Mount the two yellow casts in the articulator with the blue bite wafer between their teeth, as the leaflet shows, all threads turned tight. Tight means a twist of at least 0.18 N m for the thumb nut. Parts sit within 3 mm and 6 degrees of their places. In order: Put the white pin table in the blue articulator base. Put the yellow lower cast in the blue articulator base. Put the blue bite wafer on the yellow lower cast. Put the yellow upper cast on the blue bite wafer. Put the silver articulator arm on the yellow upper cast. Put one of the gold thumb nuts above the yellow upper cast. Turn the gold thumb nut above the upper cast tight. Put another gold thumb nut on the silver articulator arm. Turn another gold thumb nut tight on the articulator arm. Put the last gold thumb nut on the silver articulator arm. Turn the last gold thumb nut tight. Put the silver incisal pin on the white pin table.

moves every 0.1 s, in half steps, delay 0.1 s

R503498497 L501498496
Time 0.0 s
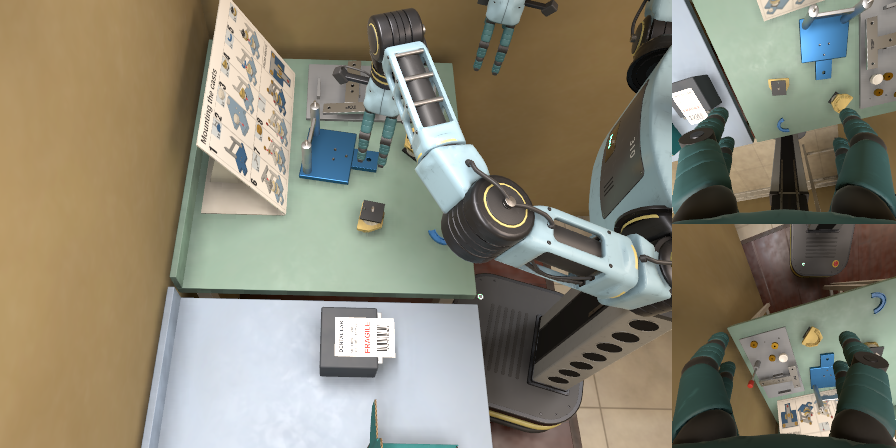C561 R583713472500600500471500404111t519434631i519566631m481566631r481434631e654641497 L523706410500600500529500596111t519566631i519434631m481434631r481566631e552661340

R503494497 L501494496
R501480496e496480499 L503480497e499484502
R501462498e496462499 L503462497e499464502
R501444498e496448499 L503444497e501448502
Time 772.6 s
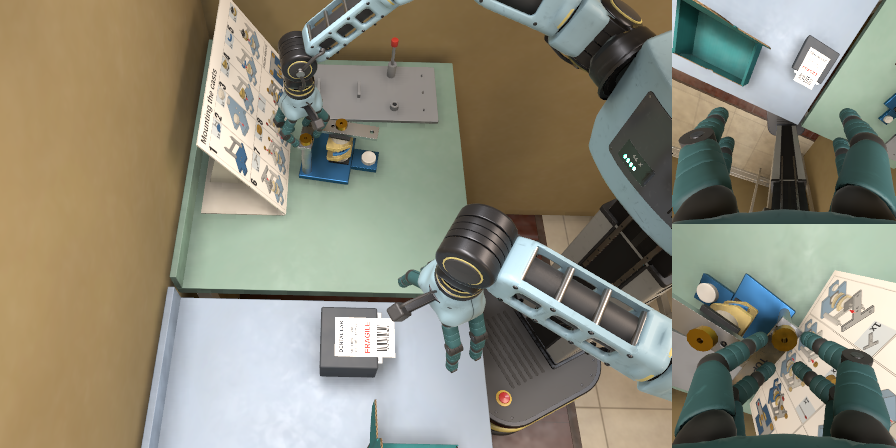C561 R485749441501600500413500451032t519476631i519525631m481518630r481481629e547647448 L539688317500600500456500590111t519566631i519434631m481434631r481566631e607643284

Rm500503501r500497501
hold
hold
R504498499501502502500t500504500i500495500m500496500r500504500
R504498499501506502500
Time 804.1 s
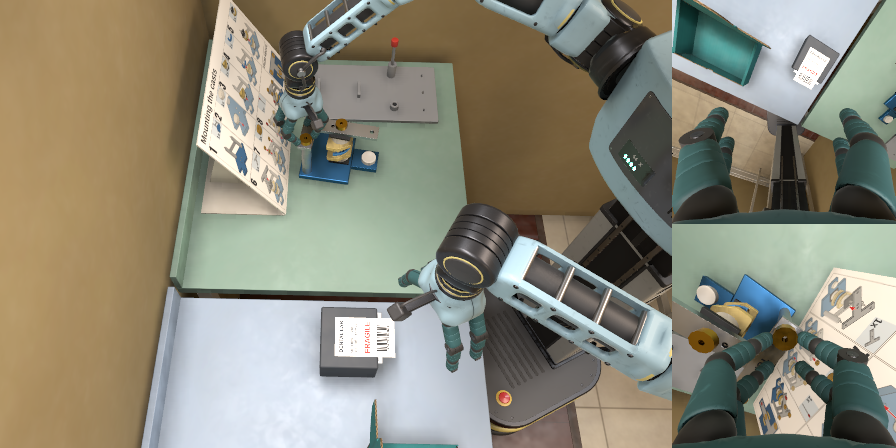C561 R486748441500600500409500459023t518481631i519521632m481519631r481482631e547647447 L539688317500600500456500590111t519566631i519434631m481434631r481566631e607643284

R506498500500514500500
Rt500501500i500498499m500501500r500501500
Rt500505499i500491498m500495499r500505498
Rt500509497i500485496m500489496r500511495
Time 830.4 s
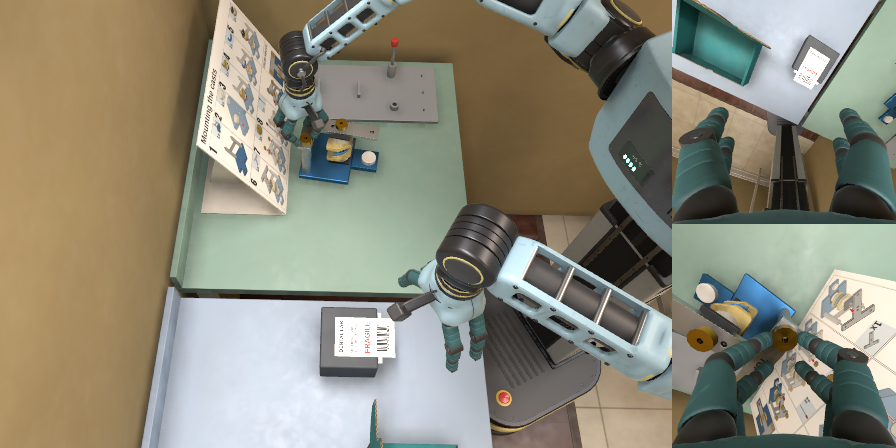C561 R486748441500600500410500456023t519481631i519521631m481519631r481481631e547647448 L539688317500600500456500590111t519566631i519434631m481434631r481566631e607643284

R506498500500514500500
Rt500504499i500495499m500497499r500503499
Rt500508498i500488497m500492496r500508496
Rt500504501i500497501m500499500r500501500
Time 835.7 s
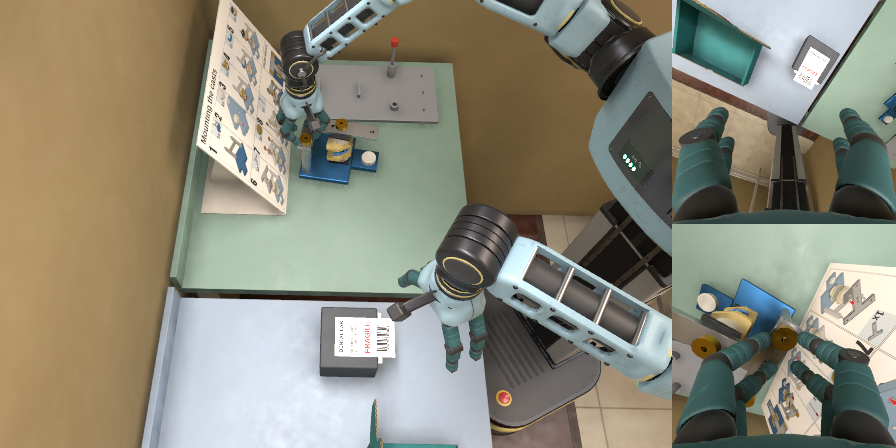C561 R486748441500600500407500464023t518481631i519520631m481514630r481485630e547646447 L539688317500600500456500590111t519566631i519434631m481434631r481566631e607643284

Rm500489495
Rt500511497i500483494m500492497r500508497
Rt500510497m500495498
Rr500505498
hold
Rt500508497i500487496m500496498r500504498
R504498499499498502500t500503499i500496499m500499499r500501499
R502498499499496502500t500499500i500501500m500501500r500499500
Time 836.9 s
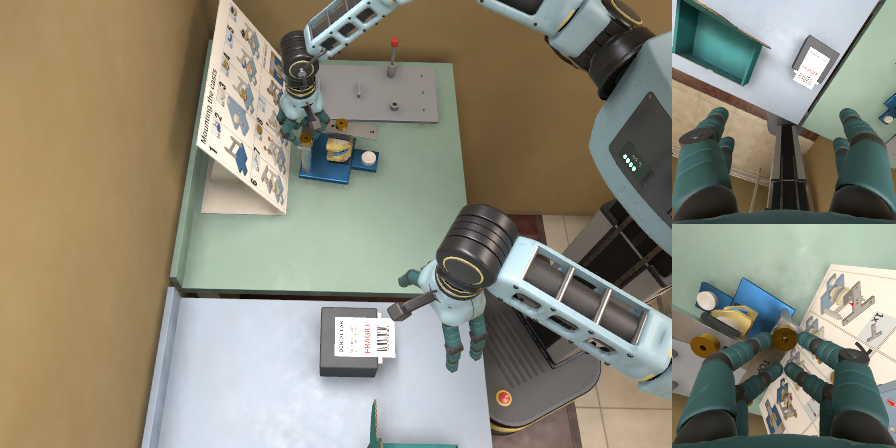C561 R486749441500600500409500458027t519479631i519523631m481509628r481490628e547647447 L539688317500600500456500590111t519566631i519434631m481434631r481566631e607643284

Ri500500501m500512502r500489502
Ri500498500m500508502r500493502
Ri500498500r500496501
Rr500497501
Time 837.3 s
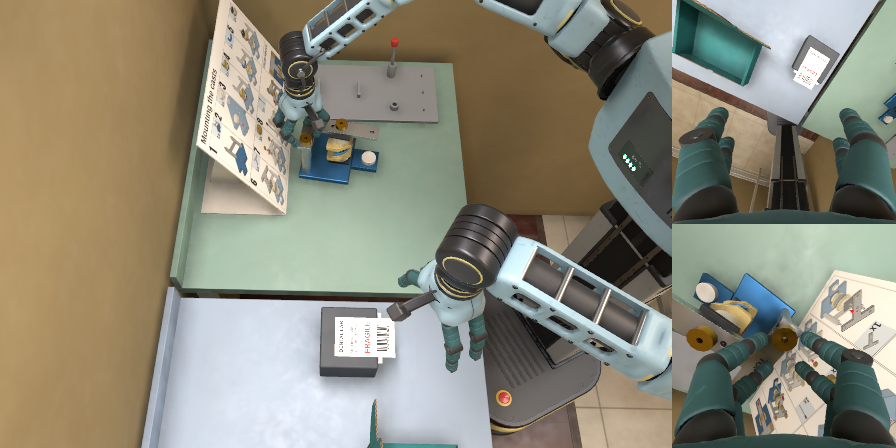C561 R486749441500600500412500452032t519476631i519524631m481522631r481478631e547647448 L539688317500600500456500590111t519566631i519434631m481434631r481566631e607643284

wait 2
R504498499500502500500t500510500i500495500m500495500r500505500
R504498499500506500500r500505500
R506498500500516500500t500504500i500495500m500495500
R506496500499524502500t500498500i500499500m500495500r500505500
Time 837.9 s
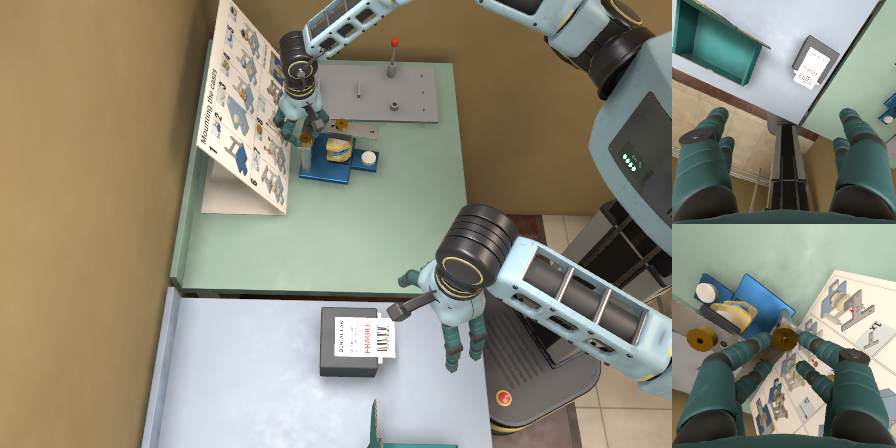C561 R486749441500600500412500453023t519482631i519521631m481520631r481479631e547647448 L539688317500600500456500590111t519566631i519434631m481434631r481566631e607643284

R506498500501522502500t500498500m500496500r500505500e500500500
R504498499502514501500t500505498i500494498m500495498r500505498
R504498499t500510497i500487496m500491496r500509496
Rt500513496i500482494m500486494r500513494
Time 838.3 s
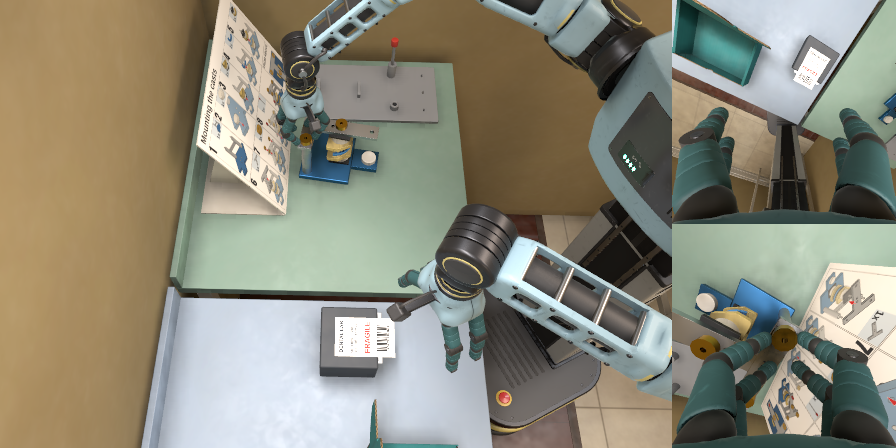C561 R486749441500600500407500464022t519481631i519520631m481515630r481485630e547647448 L538688317500600500456500590111t519566631i519434631m481434631r481566631e607644284

Rm500489495
hold
Rm500496499r500504499
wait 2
Rt500505498i500492497m500498499r500502499
R502496499500496500500t500501500i500501500m500500499r500500499
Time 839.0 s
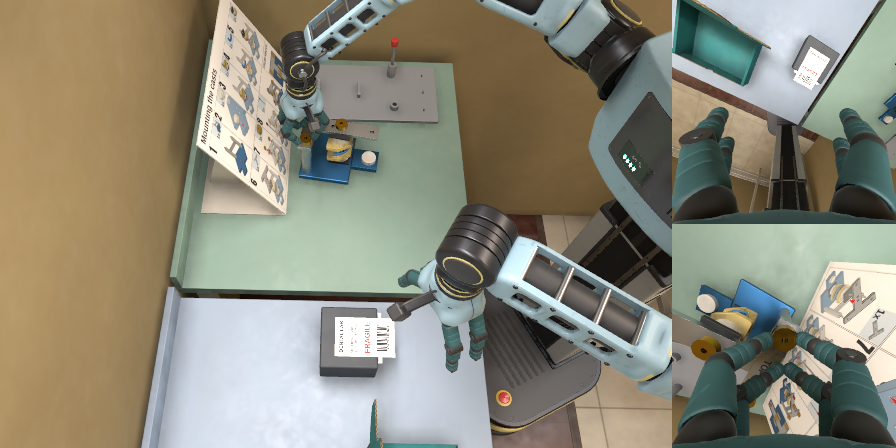C561 R486749441500600501407500464020t519483630i519519631m481506627r481493627e547647448 L539688317500600500456500590111t519566631i519434631m481434631r481566631e607644284

R502496499500490500500t500498500i500502500m500502500r500498500
R501496498500482500500t500496500i500504500m500504500r500496500
R501498498500480500500t500494500i500505500m500510502r500491502
R501498498500482500500t500494500m500512503r500488503
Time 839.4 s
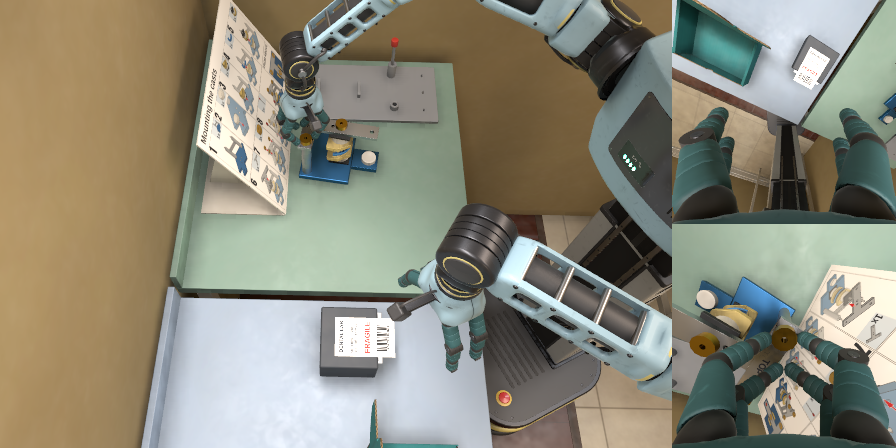C561 R486748441500600500409500458026t519480631i519522631m481509627r481491627e547647448 L539688317500600500456500590111t519566631i519434631m481434631r481566631e607644284

R502498499500488500500t500497500i500501500m500512503r500489503
Rm500509502r500491502
Rt500501500
hold
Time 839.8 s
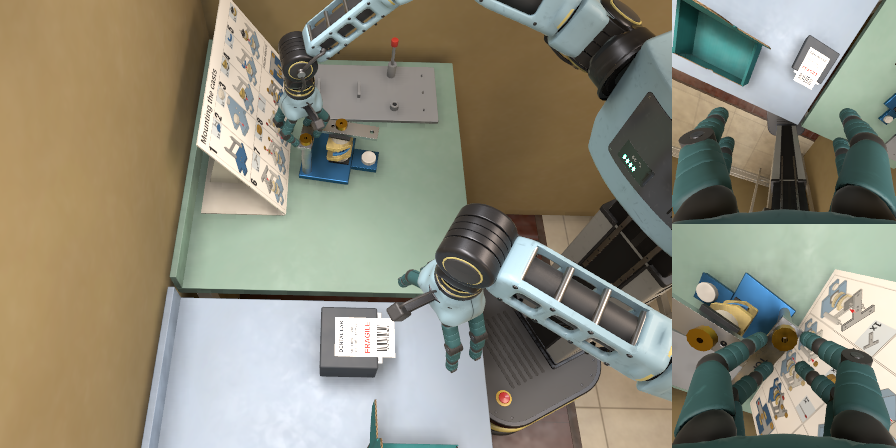C561 R486748441500600500412500452032t519475631i519524631m481522630r481478630e547647448 L539688317500600500456500590111t519566631i519434631m481434631r481566631e607644284

Rm500502501r500498501
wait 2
R504498499499502502500t500504500i500495500m500495500r500505500
R504498499499506502500
R506498500500516500500t500504500i500495500m500495500r500505500
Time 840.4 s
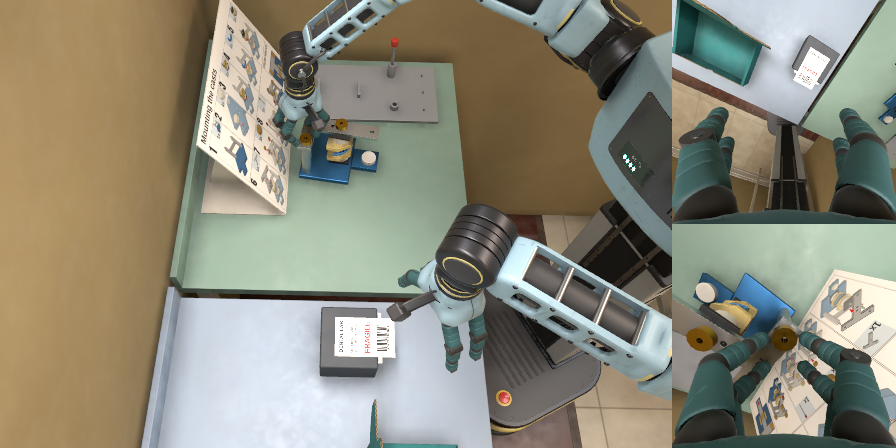C561 R485749441500600500412500453028t519478631i519522631m481522631r481478631e547647448 L538688317500600500456500590111t519566631i519434631m481434631r481566631e607644284

R508498500500524500500t500504500i500495500m500495500r500505500
R506498500500520500500t500504500i500500499m500495500r500505500
Rt500501500i500498500m500499500r500501500
R504498501500504500500t500503499i500491498m500494498r500506498
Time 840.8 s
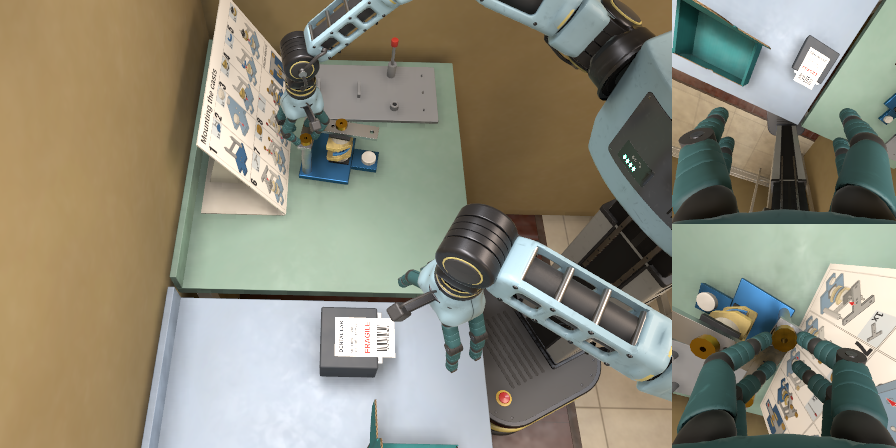C561 R486749441500600500407500463023t519481631i519521631m481516631r481484631e547647448 L539688317500600500456500590111t519566631i519434631m481434631r481566631e607644284

Rt500507497i500484495m500489495r500511495
Rt500510496i500482493m500486494r500514494
R504498499
Rt500511496i500482493m500493497r500507497
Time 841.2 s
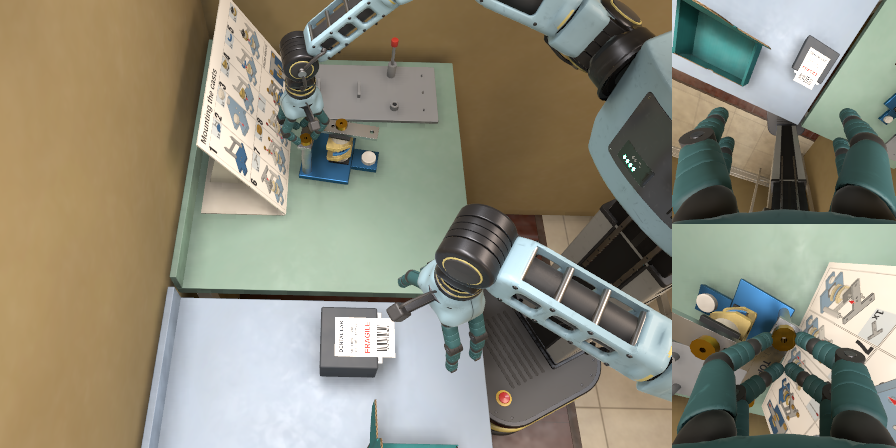C561 R486749441500600500407500464020t519482630i519518631m481507627r481493627e547647448 L538688317500600500456500590111t519566631i519434631m481434631r481566631e607644284

Rt500508498i500487496m500496499r500504499
R504498499500498500500t500503500i500495499m500499500r500501500
R502498499500494500500t500499500i500501500m500501500r500499500
R502498499500488500500t500497500i500503500m500503500r500497500
R501498498500482500500t500495500i500505500m500505500r500495500
R501498498500482500500
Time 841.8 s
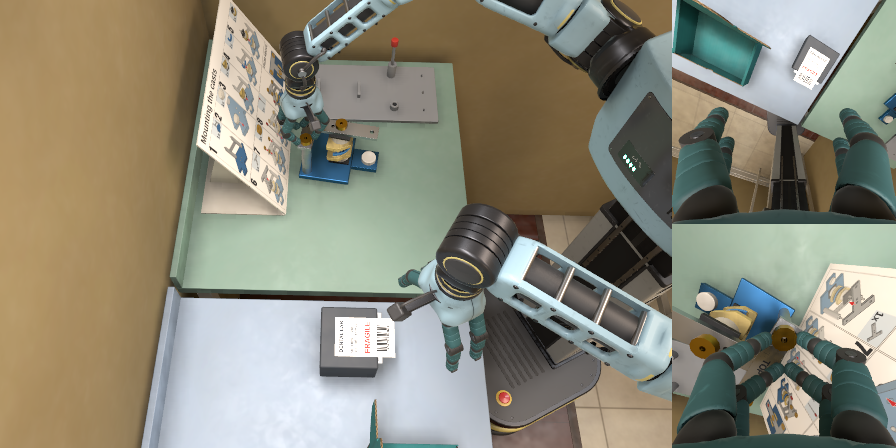C561 R486749441500600500408500460024t519480631i519521631m481508628r481492627e547647448 L539688317500600500456500590111t519566631i519434631m481434631r481566631e607644284

R501498498500482500500t500499500m500505501r500495501
Rt500499500m500509502r500491502
Rm500510503r500490503
Rm500509502r500491502
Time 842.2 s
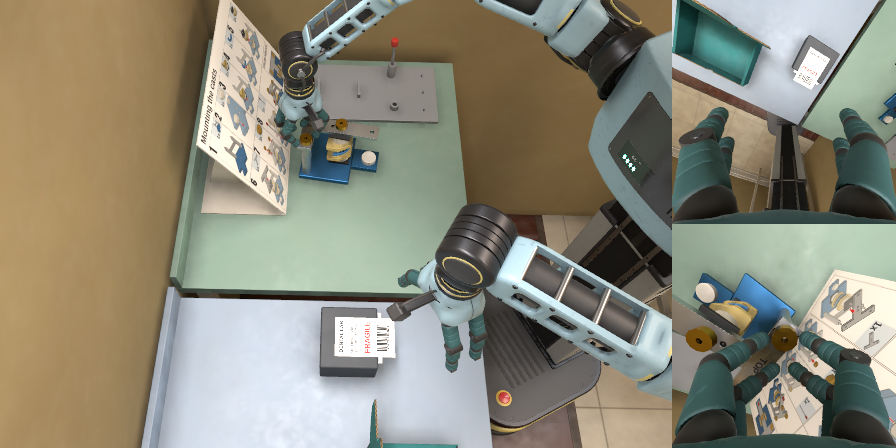C561 R485749441500600500412500452030t519477631i519524632m481513628r481487628e547648448 L538688317500600500456500590111t519566631i519434631m481434631r481566631e607644284

Rm500506502r500494502
Rm500504501r500496501
hold
hold
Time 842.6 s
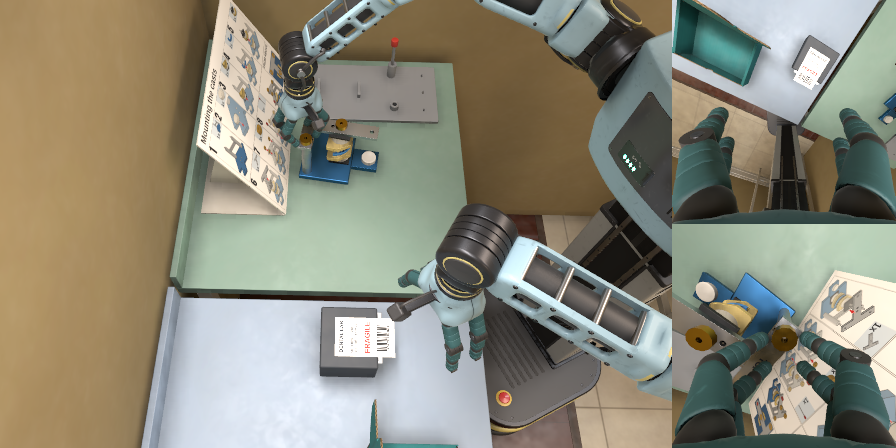C561 R485749441500600500413500451031t519477631i519524632m481523631r481477631e547648448 L539688317500600500456500590111t519566631i519434631m481434631r481566631e607644284

R504496499500502500500t500504500i500494499m500495500r500504500
R504496499500506500500m500495500
R506496500500516500500t500504500i500494500r500505500
R508498500499524502500t500504500i500498500m500495500r500505500
R508498500501522502500t500500501i500501500m500496500r500504500
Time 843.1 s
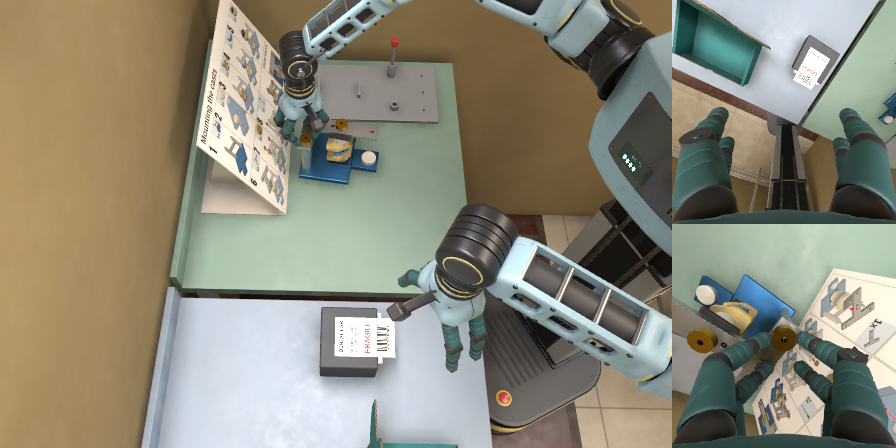C561 R486749441500600500410500456024t519480631i519520631m481519631r481481631e547647448 L538688317500600500456500590111t519566631i519434631m481434631r481566631e607644284

Rt500502499i500495498m500497499r500503499
R504498499500506500500t500506498i500488496m500492497r500508497
Rt500510496i500482494m500487494r500513494
Ri500483494m500487495r500512495
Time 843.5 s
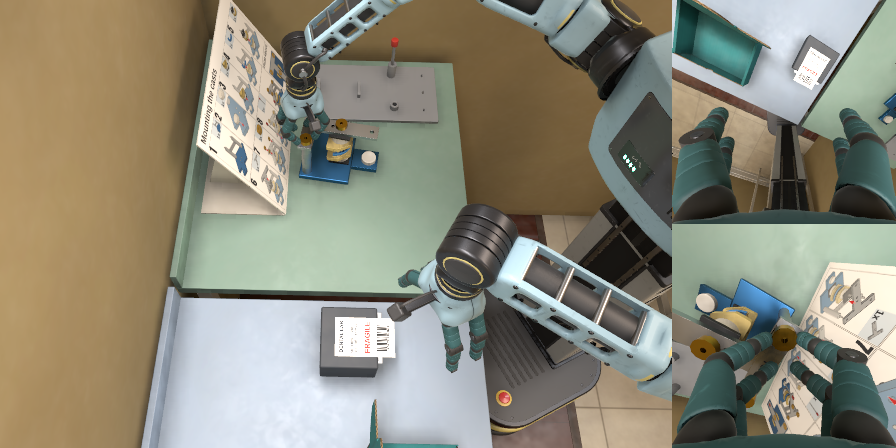C561 R486749441500600500407500464020t519482631i519519631m481511629r481489629e547647448 L538688317500600500456500590111t519566631i519434631m481434631r481566631e607644284

R504496499t500511496i500483494m500490496r500509496
Rr500505498
Ri500483494m500495498
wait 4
R504494499
hold
hold
R504496499500498500500t500508498i500487496m500497499r500504499
R504496499500494500500t500503500i500495499m500499500r500501500
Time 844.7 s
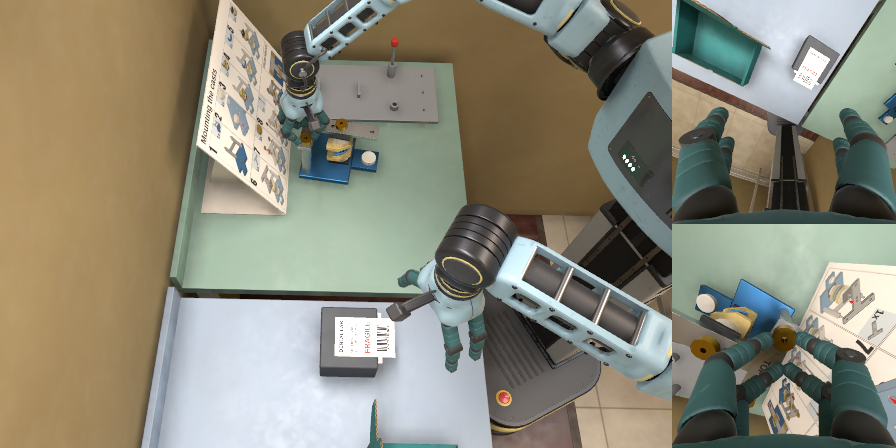C561 R486749441500600500407500464020t519482630i519519631m481506627r481493627e548646448 L538688317500600500456500590111t519566631i519434631m481434631r481566631e608644284

R502496499500488500500t500499500i500501500m500501500r500499500
R501496498500482500500t500497500i500503500m500503500r500497500
R501496498500482500500t500495499i500505499m500505500r500495500
R502498499500482500500t500494500i500505499m500512502r500489502
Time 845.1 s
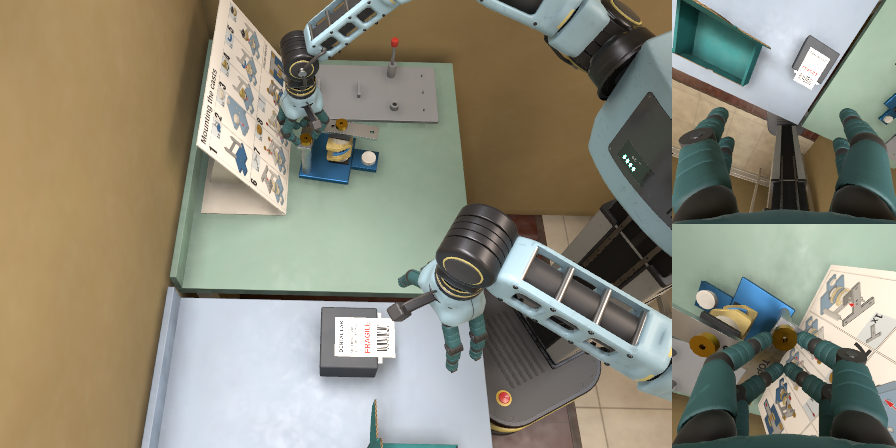C561 R486748441500600500410500457025t519480631i519521631m481508627r481491627e547647448 L539688317500600500456500590111t519566631i519434631m481434631r481566631e608643284

R502498499t500496500i500502500m500513503r500488503
Rt500499500m500511503r500489503
Rm500508502
Rt500501500r500496501
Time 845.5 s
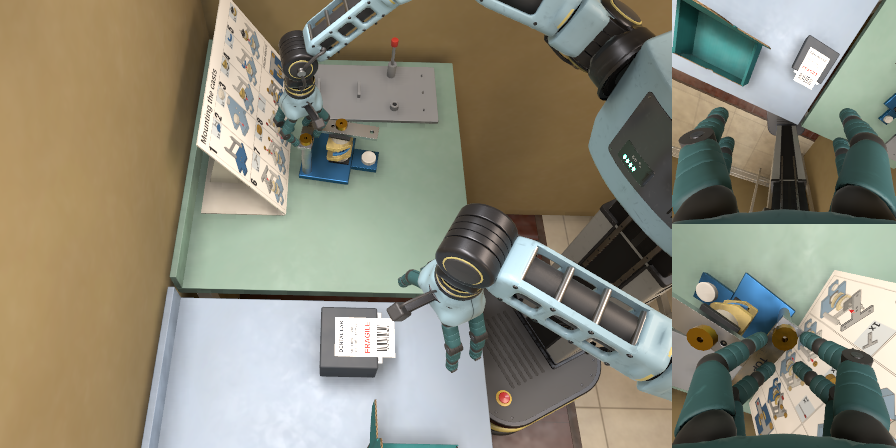C561 R485748441500600500413500452032t519476631i519524631m481519630r481481630e547647448 L539688317500600500456500590111t519566631i519434631m481434631r481566631e607644284

hold
hold
R504498499500502500500t500509500i500495500m500496500r500504500
R504500499500506500500t500504500
R506500500500516500500t500504500i500495500
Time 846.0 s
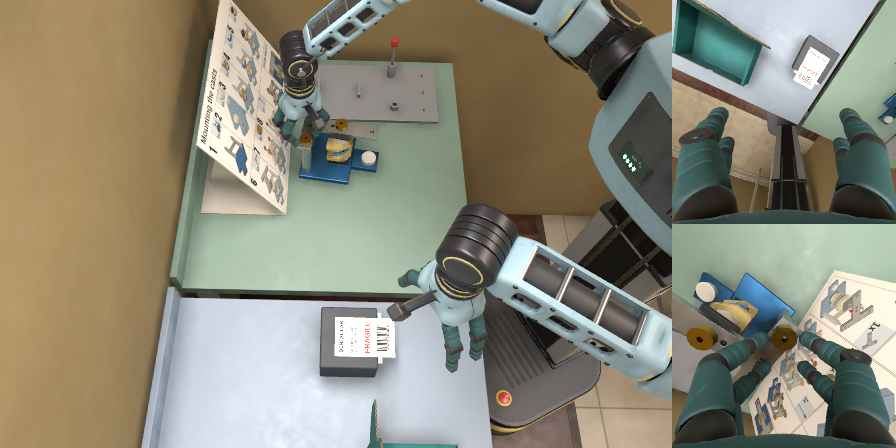C561 R485748441500600500412500452025t519480631i519522631m481522631r481479631e547647448 L539688317500600500456500590111t519566631i519434631m481434631r481566631e607644284

R508498500500524500500t500499500i500499499m500496500r500504500
R508498500500522500500m500496500r500504500
R506498500502514501500m500496500
Rt500503499i500494499m500497499r500502499
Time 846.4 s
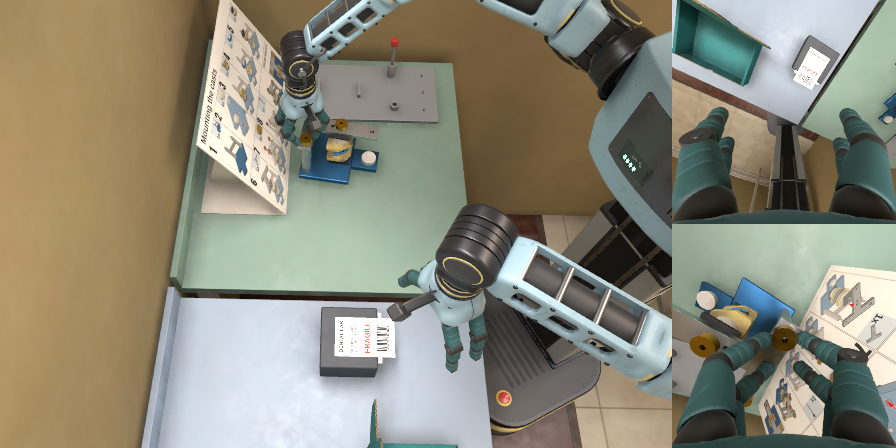C561 R486749441500600500407500463024t519480631i519521631m481517631r481483631e547646447 L538688317500600500456500590111t519566631i519434631m481434631r481566631e607644284

Rt500507498i500488497m500492497r500507497
Rt500511496i500482494m500487494r500513494
Rr500512495
Rt500510497i500483494m500491497r500509497
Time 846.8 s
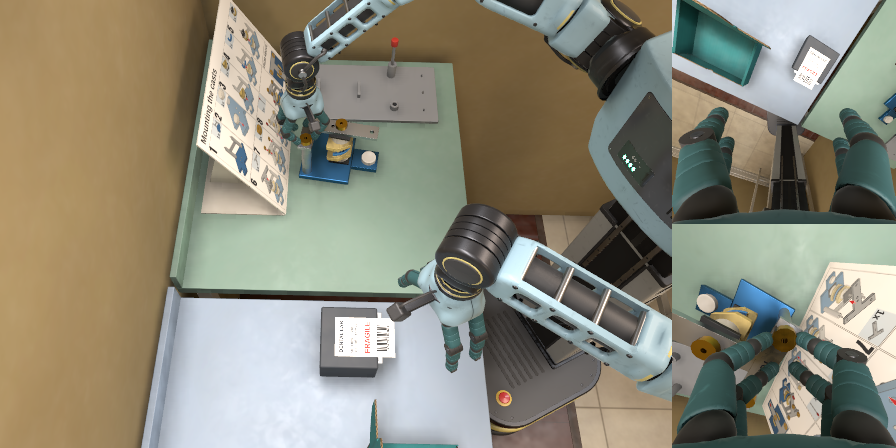C561 R486749441500600500407500464020t519482630i519519631m481508627r481492627e547646447 L538688317500600500456500590111t519566631i519434631m481434631r481566631e607644284

Rm500496499
Rr500504499
Rt500507498i500487496m500497499r500503499
R504496499500498500500t500502499i500495499m500499499r500501499
R502498499500496500500t500499500i500501500m500501500r500499500
R502498499500488500500t500497500i500503500m500503500r500497500
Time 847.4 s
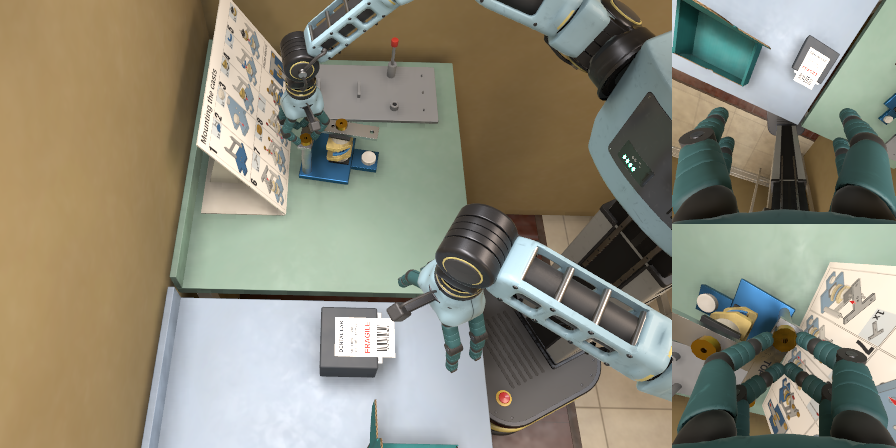C561 R486749441500600500407500464021t519482630i519520631m481507627r481493627e547646447 L538688317500600500456500590111t519566631i519434631m481434631r481566631e608644284

R501498498500482500500t500495500i500505500m500505500r500495500
R501498498500480500500
R501498498500482500500t500499500i500502500m500506501r500494501
Rt500499500m500509502r500491502
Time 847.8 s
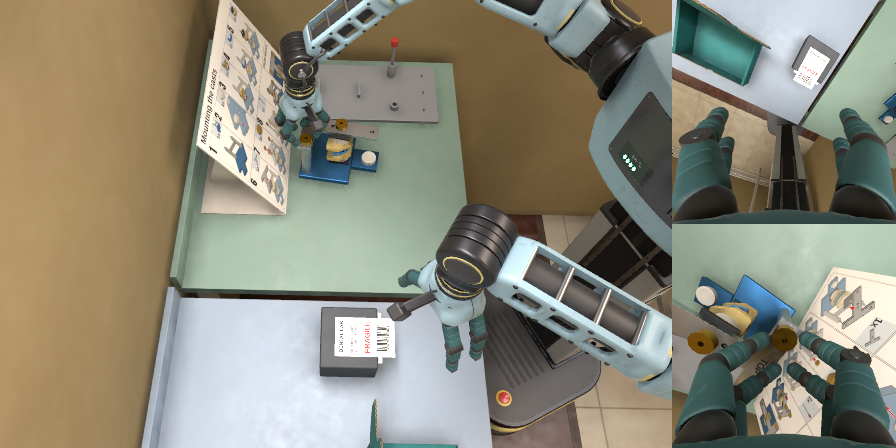C561 R486749441500600500411500454030t519477631i519524631m481512627r481488627e547647447 L539688317500600500456500590111t519566631i519434631m481434631r481566631e607644284

Rm500510503r500490503
Rm500509503r500491503
Rr500494502
hold
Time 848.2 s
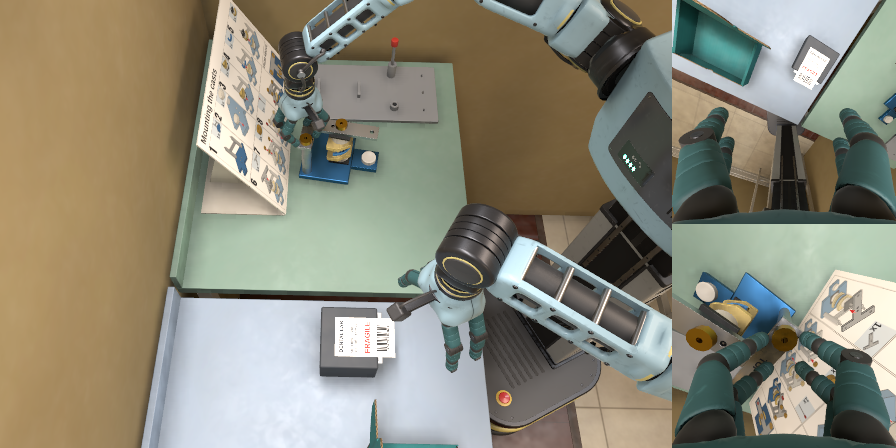C561 R485749441500600500412500452031t519477631i519524631m481522631r481479630e547647448 L539688317500600500456500590111t519566631i519434631m481434631r481566631e607644284

Rr500498501
Rm500502500
hold
Rt500499501m500501500
Rt500504501i500495500m500495500r500505500
R504496499500504500500m500495500
R506496500499510502500t500505500i500495500r500506500
R508496500499522502500t500506500i500495500m500495500r500506500
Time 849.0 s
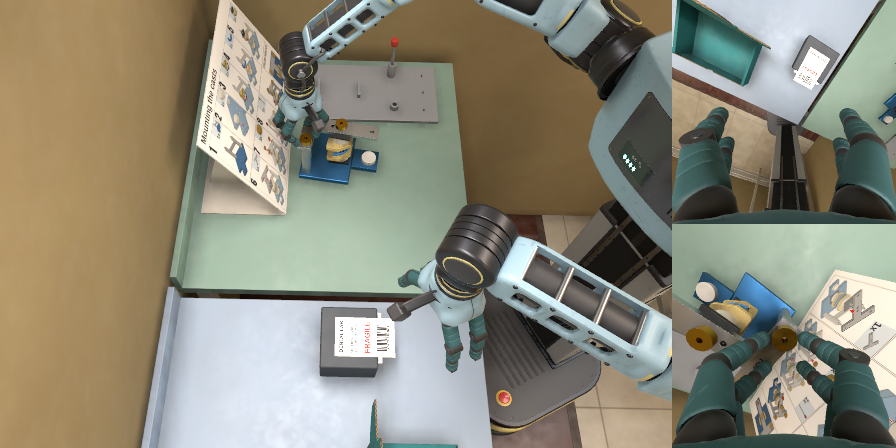C561 R485749441500600500412500453025t519480632i519521631m481520631r481480631e547647448 L539688317500600500456500590111t519566631i519434631m481434631r481566631e607644284

R508498500500524500500t500501500i500500499m500495500
R506498500500518500500t500502499i500497499m500499500r500502499
Rt500505498i500490497m500495498r500506498
R502498499500504500500t500509497i500484495m500489496r500512495
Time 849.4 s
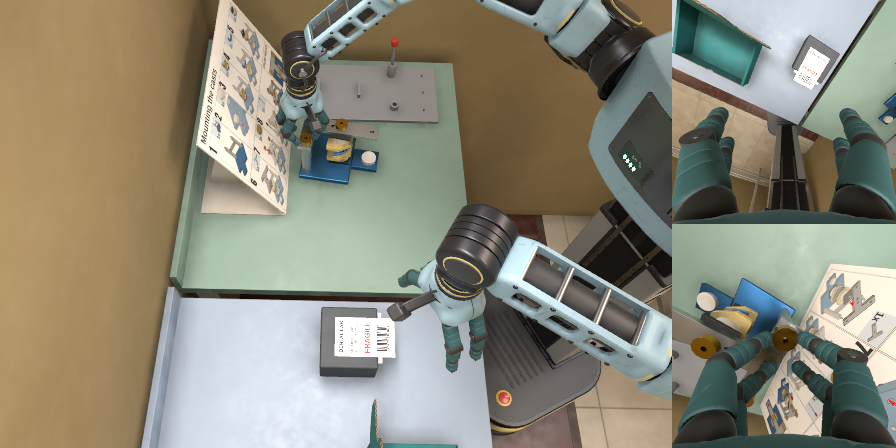C561 R486749441500600500407500463023t519481632i519521631m481516631r481485631e547646447 L539688317500600500456500590111t519566631i519434631m481434631r481566631e607644284

Rt500511496i500482493m500486494r500514494
Ri500483494
Rt500512496i500482494m500493497r500507497
R504496499
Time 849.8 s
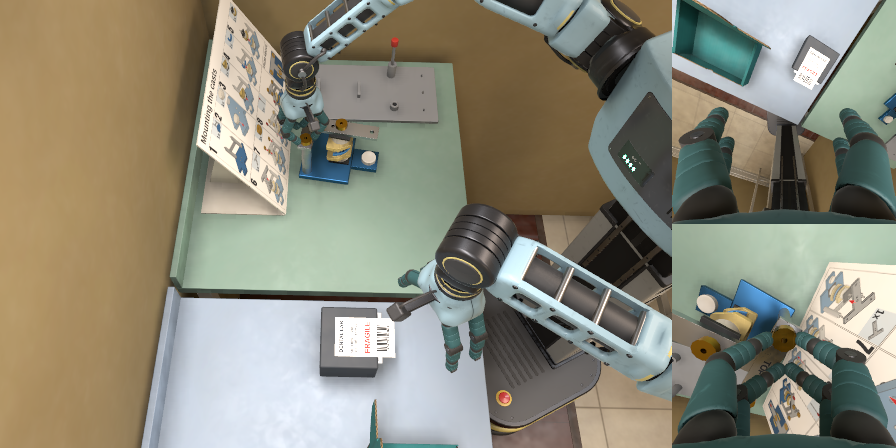C561 R486749441500600500407500465019t519483631i519519631m481507627r481495627e547646447 L538688317500600500456500590111t519566631i519434631m481434631r481566631e607644284

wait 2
R504498499500498500500t500506498i500491497m500497499r500503499
R502498499500494500500t500499500i500500499m500500499r500500499
R502496499500488500500t500498500i500502500m500502500r500498500
R501496498500482500500t500496500i500504500m500504500r500496500
R501498498500482500500t500494500i500506500m500509502r500489502
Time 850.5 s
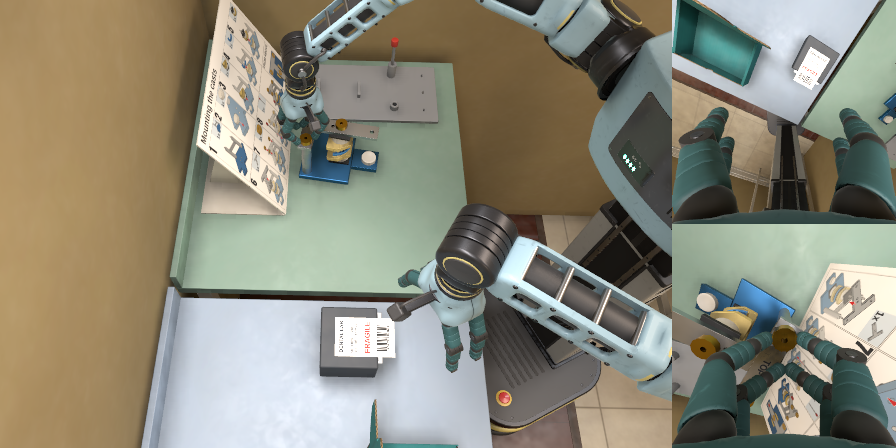C561 R486748441500600500408500461023t519481631i519521631m481509627r481493627e547647447 L539688317500600500456500590111t519566631i519434631m481434631r481566631e607644284

R501498498500482500500t500494500m500511503r500487503
Rt500497500i500501500m500511503r500487503
Rm500508502r500491502
Rt500501500m500505501r500494501
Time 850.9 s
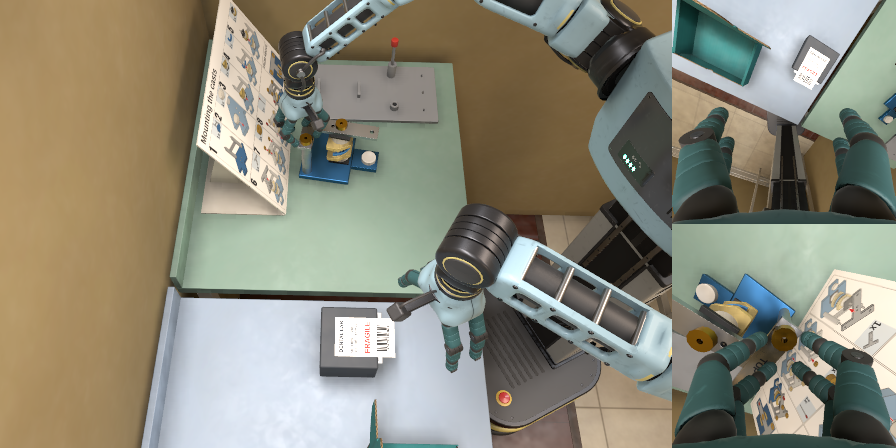C561 R485749441500600500412500452034t519475631i519525631m481518630r481482630e547647447 L538688317500600500456500590111t519566631i519434631m481434631r481566631e607644284

Rm500503501
hold
hold
R504498499499502502500t500505500i500494500m500495500r500504501
R504498499499506502500
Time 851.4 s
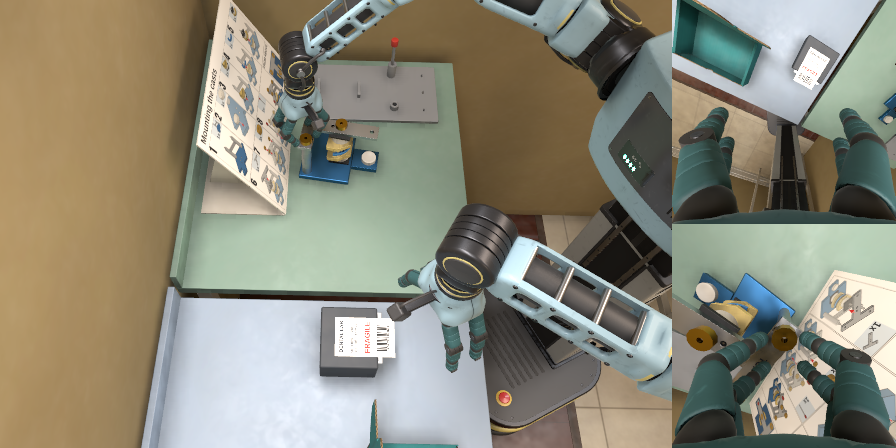C561 R485748441500600500412500452031t519476631i519524631m481523631r481477631e547647448 L539688317500600500456500590111t519566631i519434631m481434631r481566631e607644284

R506498500500516500500t500505500m500495500
R508498500500524500500t500505500i500499500m500495500r500505500e496504499
R508498500500522500500t500502499i500496499m500498499r500503499e498504501
R506498500500514500500t500505498i500490496m500492497r500508497
